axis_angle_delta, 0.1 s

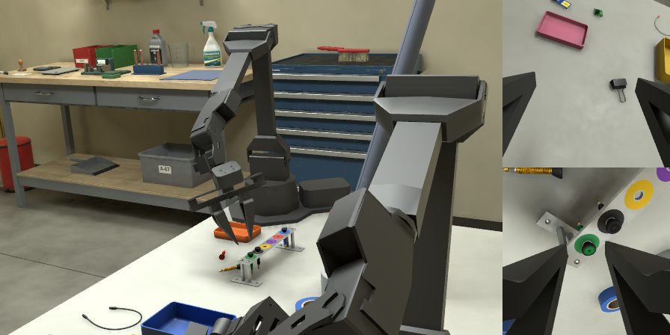R 171 -125 80, -25 29 -92, -96 -15 21, 25. L 308 546 199, 64 -52 -57, -47 -85 24, 66. Camera 289 1048 551, -12 -95 -27, -99 14 -6

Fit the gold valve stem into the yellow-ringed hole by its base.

right position: 0.2 -0.5 0.1; rotation: -0.29 0.08 -0.95 19.8; gripper: 2.8
left position: 0.0 0.0 0.0
